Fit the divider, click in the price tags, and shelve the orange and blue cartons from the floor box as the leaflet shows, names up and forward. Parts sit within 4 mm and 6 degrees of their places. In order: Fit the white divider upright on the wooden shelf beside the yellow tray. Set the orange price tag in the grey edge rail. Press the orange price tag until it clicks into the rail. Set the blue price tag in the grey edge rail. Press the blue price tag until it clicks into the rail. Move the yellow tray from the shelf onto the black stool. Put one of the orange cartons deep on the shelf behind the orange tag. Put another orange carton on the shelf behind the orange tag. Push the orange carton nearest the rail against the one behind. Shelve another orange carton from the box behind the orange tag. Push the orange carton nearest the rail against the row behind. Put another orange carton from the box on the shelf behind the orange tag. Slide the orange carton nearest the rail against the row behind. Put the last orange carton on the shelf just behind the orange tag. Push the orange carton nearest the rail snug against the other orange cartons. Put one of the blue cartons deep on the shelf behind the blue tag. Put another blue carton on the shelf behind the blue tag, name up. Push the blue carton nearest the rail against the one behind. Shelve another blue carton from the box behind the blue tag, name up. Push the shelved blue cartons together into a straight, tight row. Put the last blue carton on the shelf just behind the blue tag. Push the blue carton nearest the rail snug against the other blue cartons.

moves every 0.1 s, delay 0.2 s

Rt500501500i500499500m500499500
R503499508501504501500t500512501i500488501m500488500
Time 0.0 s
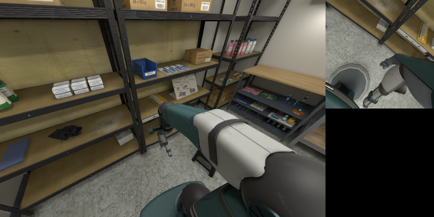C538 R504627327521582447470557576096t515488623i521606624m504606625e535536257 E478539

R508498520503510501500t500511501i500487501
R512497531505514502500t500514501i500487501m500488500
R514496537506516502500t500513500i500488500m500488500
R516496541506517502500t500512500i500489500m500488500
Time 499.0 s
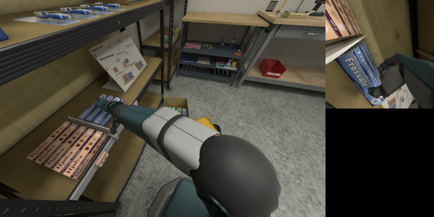C549 R425611351479579558415456529057t516511624i521583625m504583625e521542260 E535549

R496500501
R497500501
hold
R499500500
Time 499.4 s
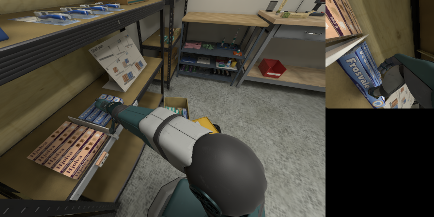C549 R424611351479579558415456529058t515510624i521583625m504583625e520543261 E535549

hold
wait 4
R499500499
R498500499500500500500
R498499499
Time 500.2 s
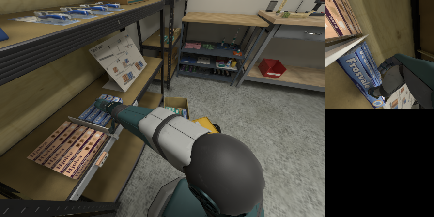C549 R424611351479579558415456529058t515510624i521583625m504583625e520543261 E535549

R498499499
R498500500500500500500
R500500500t500501500
R504500498
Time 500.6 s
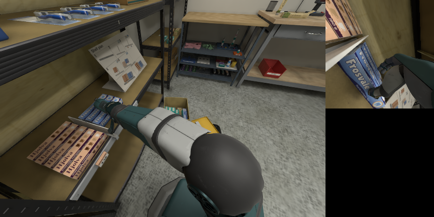C549 R423611351478579558415456528059t515509624i521583625m504583625e519544261 E535549

R508500497499501501500
R507500497495503502500
R504500496490504503500
R503499496487506504500
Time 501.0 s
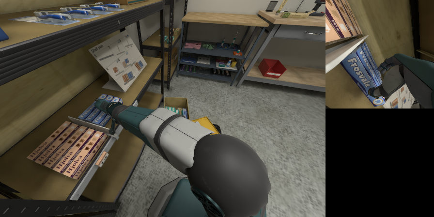C549 R425611350478580556416456531058t515510624i521583625m504583625e521542260 E535549

R503499495485507505500
R502499495484508505500
R502499495485508505500
R502499495486508505500
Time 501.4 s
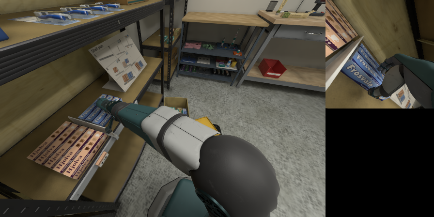C549 R426611347477589540423459549058t515510624i521583625m504583625e522542259 E535549

R502500496487507504500
R501503497491505503500
R501506498495503501500
R501507499
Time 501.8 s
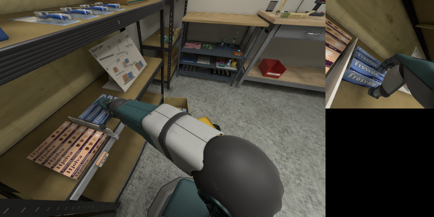C549 R427612345475593525431464564058t515510624i521583625m504583625e522542259 E535549

R501507500499501500500
R501505500
R503504499
R504503499
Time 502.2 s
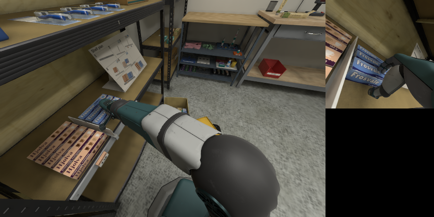C549 R427614344475594524432465565059t515510624i521583625m504584625e522542260 E535549

R504503499
R504502499m500497500
R504502499m499496500
R505502499m499495500
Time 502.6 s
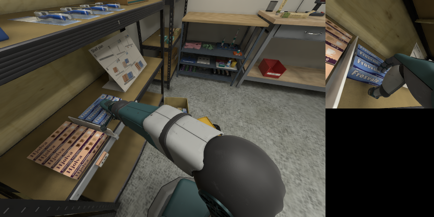C549 R429614344475594524432465565060t515510624i521583625m504587625e523541259 E535549

R504502499m499494500
Rm500494500
R502503500m500494500
Rm500494500
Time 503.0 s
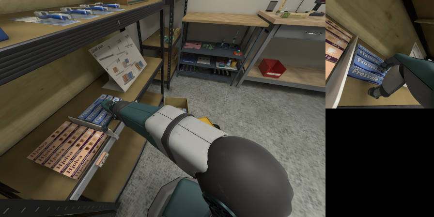C549 R429614344475594525432465565059t515510624i521583625m504586625e523541258 E535549

Rm500493500
hold
R501503500m500493500
Rm500492499
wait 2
R500498497m501493499
R497494493499499499500
R492495486500497500500
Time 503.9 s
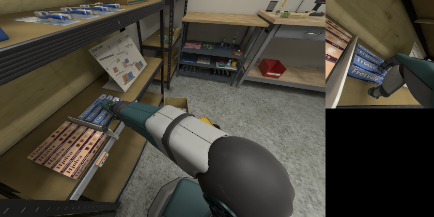C549 R430613343475594524432465565057t515510624i521583625m504581625e524541258 E535549

R488498480500496500500m500504501
R487499477500496500500m499506501
R488500479500496500500
R492503485500497500500
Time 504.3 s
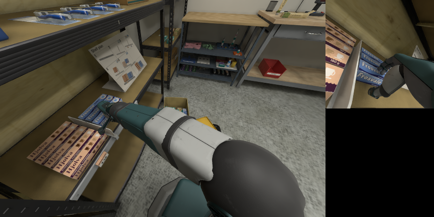C549 R426612337474594523430465562056t515510624i521583625m505579625e524540255 E535549

R496506493m500501500
R499507498
R499507499
hold
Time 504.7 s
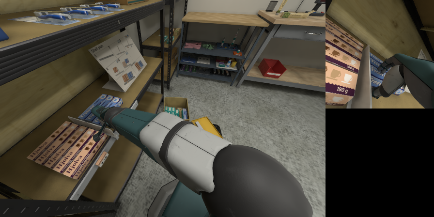C549 R423614332473594523428465559058t515510624i521583625m504584625e523540255 E535549

hold
hold
Rm501499501
hold
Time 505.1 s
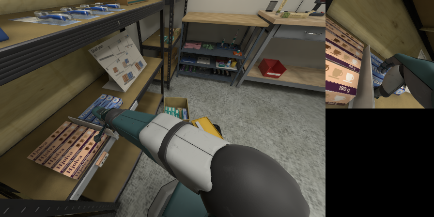C549 R423614332472593523428464559058t515510624i521583625m504584625e523540255 E535549

hold
R501505499m500498501
R502505498
R503506498
R503506498
R504506499m500495500
R504505499m500493500
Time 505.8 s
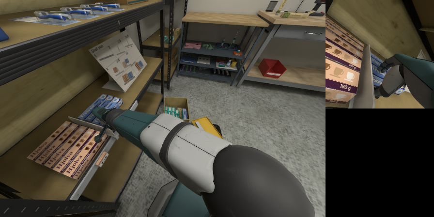C549 R424614332472593523428464559060t515510624i521583625m504587626e524539254 E535549

R503505499m500491500
hold
Rm500489499
hold
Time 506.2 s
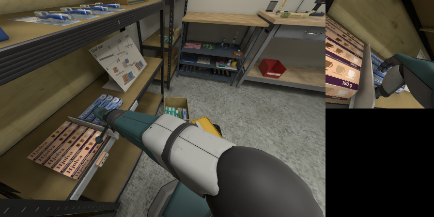C549 R425614331472593524428463559059t515510624i521583625m504586626e524539254 E535549

Rm500488499
Ri500498500m500487499
hold
Ri500499500m500487498
R501504500i500501500m500487498
R501497500i500501500
R501487502498501499500
R501477511499502499500
R500471521500503500500m500506501
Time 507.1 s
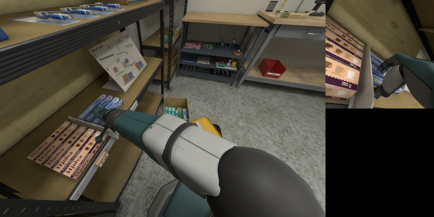C549 R425612331473594523428465560054t515510624i521583625m504574624e525539253 E535549

R498475532500504500500m500509501
R495482539500504500500m500509501
R491491545500504500500
R489497548501505501500
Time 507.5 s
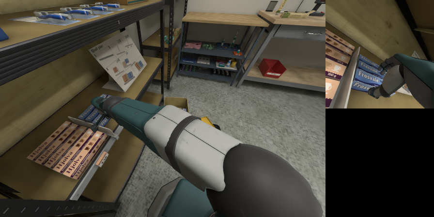C549 R424602342474594523431465563056t515510624i521583625m504580625e523541258 E535549

R488500549501504501500
R488500549501504501500
R488501549502504501500
R489501548502504502500
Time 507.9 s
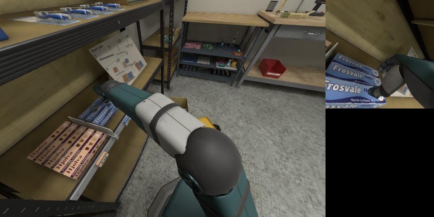C549 R420600362476594525435465567058t515510624i521583625m504583625e514551271 E535549

R490500542
R492500535501502501500
R495500520
R499500507
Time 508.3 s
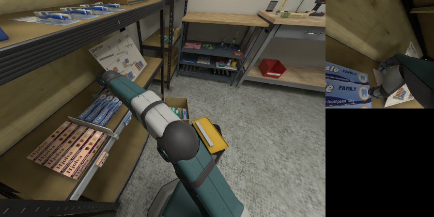C549 R414601382476593527439463570058t515510624i521583625m504583625e506568284 E535549

R501498501501500501500
hold
R500499500
Rt516506501i501510499m500504501
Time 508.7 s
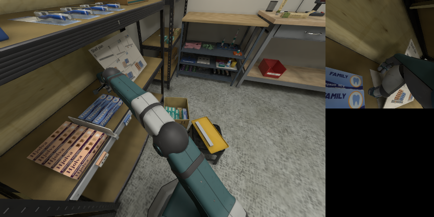C549 R414601384476593528439463570058t515510624i521583625m504583625e505570285 E535549

Rt543530494i502529494m500519502
Rt554554478i504549481m500544496
Rt538570460i504546475m500558482
Rt502568455i503527482m500544480
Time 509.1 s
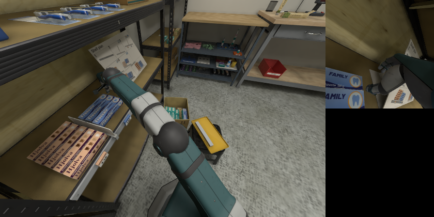C549 R414601384475593528439462570059t544525624i522602623m504595627e505570285 E535549

Rt486545468i502510491m500521486
Rt489519486i501506494m500510491
Rt495502500i497494506m500498502
Rt497487510i491463524m499462518
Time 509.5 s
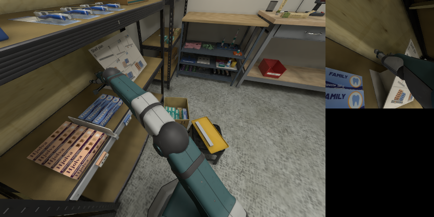C549 R414601384475593528439462570029t563599577i526639601m504647609e505570285 E535549

Rt487473513i491430528m500412506
Rt476460508i495420516m502406469
Rt468457496i499446503m503437450
Rt475468494i501470496m502478461
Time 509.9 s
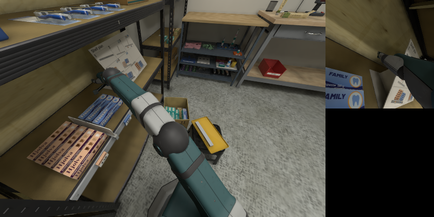C549 R414601384475593528439462570000t547577589i517578629m504565614e505570285 E535549

Rt486484493i500489497
Rt494494497i500494498
R500502500t498498498
R500512499499500499500t498499498m500500499
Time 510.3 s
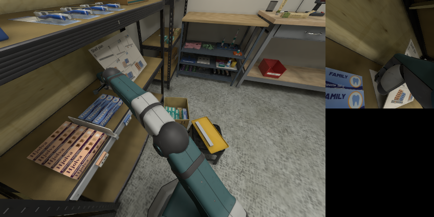C549 R414601384475593528439462570000t524545582i517549625m506543575e505570285 E535549

R500524499
R499529498499500499500
R499527498499500499500t499500499
R499518497499500499500
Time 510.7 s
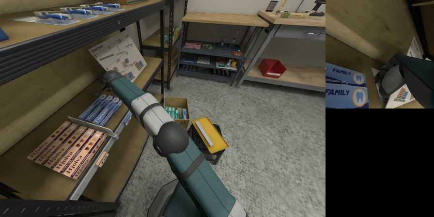C549 R414608384476593527439464570000t522544581i517546624m506543574e505570285 E535549

R499508496
R499501495500499500500
R498500495
R499500496
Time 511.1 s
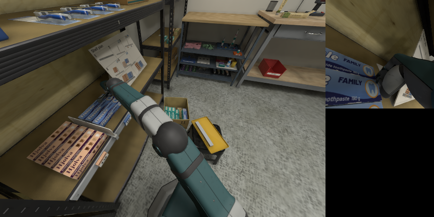C549 R414614382477594526438465570000t521544580i518546624m506543574e505570284 E535549

hold
Ri500503501
hold
hold
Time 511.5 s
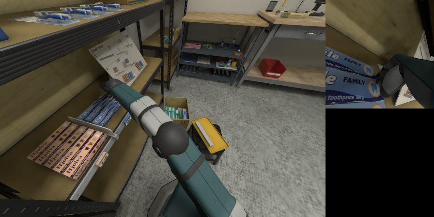C549 R413614381477594526438465570000t521544580i518546624m506543574e505569284 E535549

R499494501i499502501
R497488502i499501500
R494485498500499500500
R490485490500498500500
R483490478500496500500
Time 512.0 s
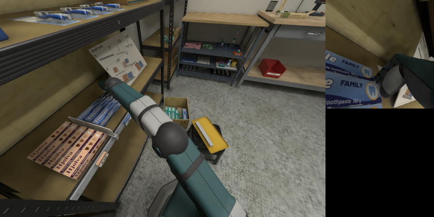C549 R412610381477594526437465570000t521544580i517548624m506543574e504570284 E535549

R476496469500494500500
R473499464500494500500
R473499462500494500500
R472500461500493500500
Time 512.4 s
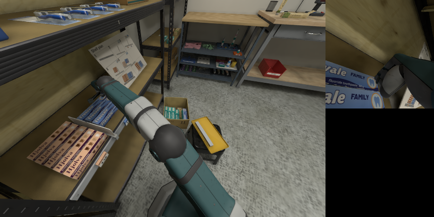C549 R403608370475594524433465565000t521544580i517548624m506543574e502568279 E535549

R473501463500494500500
R479505471500495500500
R487510481500497500500
R493514489
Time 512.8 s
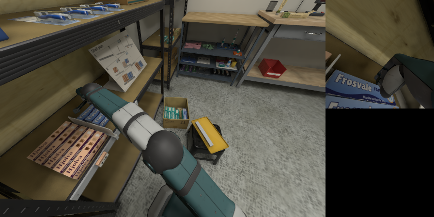C549 R393608356473594522427465559000t521544580i517548624m506543574e499566274 E535549

R498515495
R501511498500500500500
R504505499
R505500500
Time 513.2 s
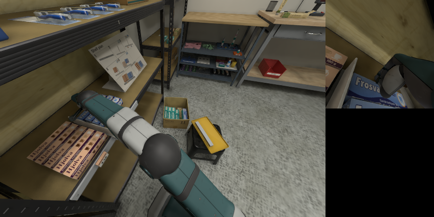C549 R391614352472594521426465558000t521544580i517548624m506543574e498566273 E535549

R506499501
R506499501500501500500
R506499500
R506500500i500502501
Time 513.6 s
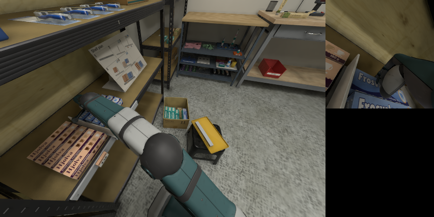C549 R393614352473594522426465558000t521544580i517548624m506543574e499564272 E535549

R506500501i500502501
R506500501
R505500500499501500500i500497499
R503500500i500495499
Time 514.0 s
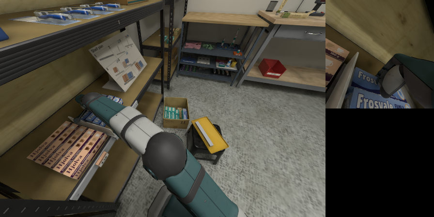C549 R395614352473594522427465558000t521544580i517552626m506543574e501562272 E535549

R502500500
Ri501495498
Ri501495498
hold
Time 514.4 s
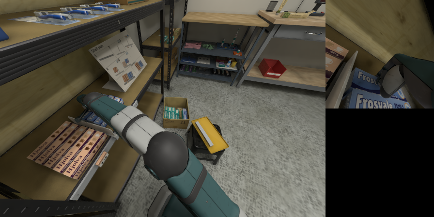C549 R396614353473594522427465559000t521544580i517548625m506543574e501561272 E535549

hold
Ri500499500
Rt500501500
hold
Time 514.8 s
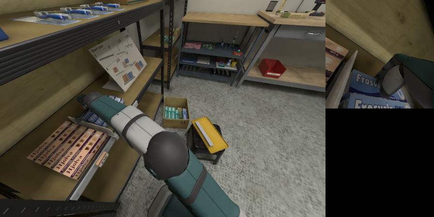C549 R396614352473594522427465559000t521544580i518545623m506543574e501561272 E535549

R501499501i500502501
R504499505i499502501
R506500507500501500500i499502501
R507500508500501500500
R507500508500501500500
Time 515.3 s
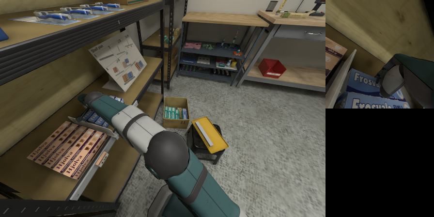C549 R397614354473594522428465560000t521544580i517548624m506543574e502561272 E535549

R507499508500502500500
R506497507
R502491505i500501500
R503485501
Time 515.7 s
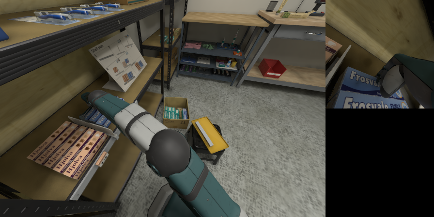C549 R400614357474594522429466562000t521544580i517547624m506543574e503561273 E535549

R512483496501501501500
R527487492501502502500
R541493488502503502500i500502501
R550498485502503502500
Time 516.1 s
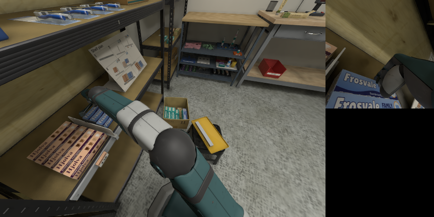C549 R405608356473593524431464562000t521544580i518546624m506543574e507555270 E535549

R553500485502504501500
R552500485501504501500
R551500486501504501500
R542504489501504501500
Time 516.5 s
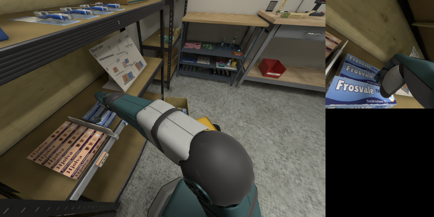C549 R430607349471591529436459565000t521544580i518548625m506543574e522542260 E535549

R526514494
R511519498500501500500
R502517500
R497510502
